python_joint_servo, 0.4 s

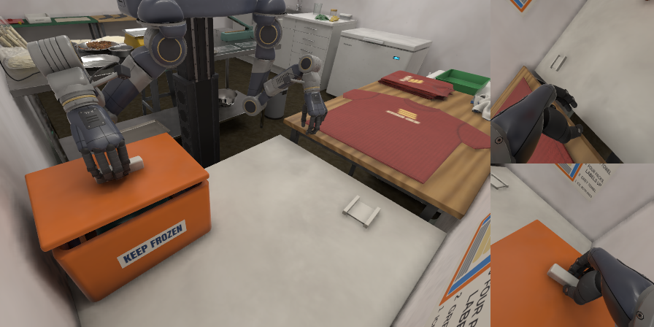R joints 104 54 -48 111 73 -100 -15, 320 -468 244, 0 0 -100, 100 4 0, 16, tips 15 28 124, 20 59 126, 4 59 126, -13 58 122, -28 58 109. L joints 45 -2 -25 133 21 -106 -33, 332 220 112, -9 4 -100, -92 39 10, 35, tips 15 -21 125, 24 -72 125, 6 -72 125, -10 -41 66, -21 -39 59. Torso joints 597. Base. Camera 799 -543 597, -57 54 -62, 66 75 5
right.servo_j([1.812, 0.938, -0.838, 1.946, 1.270, -1.752, -0.267])
right.gripper.move(0.016)
right.move_thumb(0.015, 0.028, 0.124)
right.move_index(0.020, 0.059, 0.126)
right.move_middle(0.004, 0.059, 0.126)
right.move_ring(-0.013, 0.058, 0.122)
right.move_little(-0.028, 0.058, 0.109)
left.servo_j([0.788, -0.042, -0.432, 2.321, 0.369, -1.851, -0.582])
left.gripper.move(0.035)
left.move_thumb(0.015, -0.021, 0.125)
left.move_index(0.024, -0.072, 0.125)
left.move_middle(0.006, -0.072, 0.125)
left.move_ring(-0.010, -0.041, 0.066)
left.move_little(-0.021, -0.039, 0.059)
torso.move(0.597)
base.move(0.000, 0.000, 0.000)

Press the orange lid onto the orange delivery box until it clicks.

right.servo_j([1.797, 0.919, -0.821, 1.946, 1.249, -1.767, -0.275])
right.gripper.move(0.001)
right.move_thumb(0.015, 0.058, 0.113)
right.move_index(0.020, 0.039, 0.118)
right.move_middle(0.005, 0.051, 0.122)
right.move_ring(-0.012, 0.056, 0.121)
right.move_little(-0.027, 0.057, 0.109)
left.servo_j([0.789, -0.043, -0.431, 2.321, 0.369, -1.851, -0.583])
left.move_little(-0.021, -0.039, 0.060)
